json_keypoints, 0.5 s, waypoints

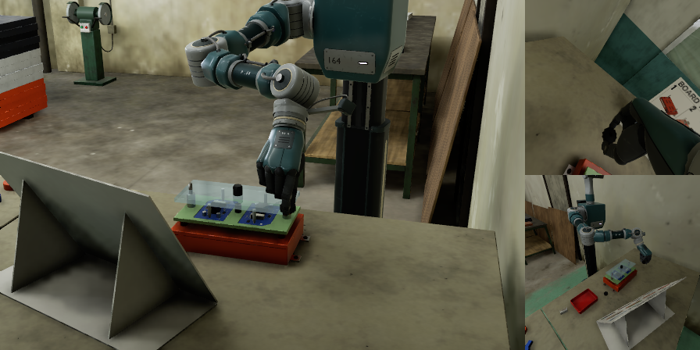R 645 103 150, -1 -1 -100, 98 21 -1, 14, tips 15 27 124, 15 66 125, 7 45 63, -10 43 56, -22 41 51. Base. Camera 1604 542 624, -83 -43 -37, -46 89 0
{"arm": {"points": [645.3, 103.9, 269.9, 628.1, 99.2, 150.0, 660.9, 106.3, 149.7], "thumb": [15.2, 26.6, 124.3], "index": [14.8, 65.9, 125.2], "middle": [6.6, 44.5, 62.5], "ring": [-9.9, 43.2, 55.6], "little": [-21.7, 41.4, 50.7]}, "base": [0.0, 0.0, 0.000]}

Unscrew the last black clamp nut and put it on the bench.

{"arm": {"points": [663.5, 113.5, 167.2, 654.0, 109.7, 47.2, 673.7, 113.6, 47.2], "thumb": [16.3, 39.1, 121.3], "index": [17.2, 53.2, 121.4], "middle": [6.6, 44.6, 62.5], "ring": [-10.0, 43.5, 55.4], "little": [-21.0, 40.5, 51.4]}}
